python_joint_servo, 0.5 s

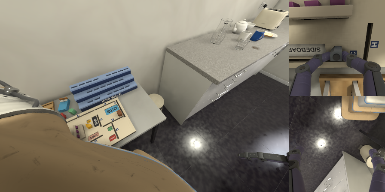R joints 127 49 -118 137 -74 16 84, 281 -302 280, 0 0 -100, 0 100 0, 126, tips 0 -74 146, 0 74 147. L joints 29 100 -128 117 11 -18 141, -20 516 34, 3 1 -100, -49 -87 -2, 15, tips 0 15 145, 0 -17 146. Torso joints 561. Base. Head 29 52. Camera 82 37 664, 54 30 -79, 48 -88 0
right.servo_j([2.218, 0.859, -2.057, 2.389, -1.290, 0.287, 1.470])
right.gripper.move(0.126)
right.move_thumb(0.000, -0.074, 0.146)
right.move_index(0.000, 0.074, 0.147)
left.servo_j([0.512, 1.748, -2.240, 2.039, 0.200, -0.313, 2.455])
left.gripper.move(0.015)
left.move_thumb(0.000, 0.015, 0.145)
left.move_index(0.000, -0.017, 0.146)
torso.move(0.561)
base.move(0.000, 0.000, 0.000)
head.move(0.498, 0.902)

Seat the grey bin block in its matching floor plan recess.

right.servo_j([2.218, 0.859, -2.057, 2.388, -1.290, 0.288, 1.469])
left.servo_j([0.509, 1.784, -2.222, 2.068, 0.183, -0.312, 2.440])
left.gripper.move(0.000)
left.move_thumb(0.000, -0.010, 0.131)
left.move_index(0.000, 0.022, 0.123)
head.move(0.495, 0.903)
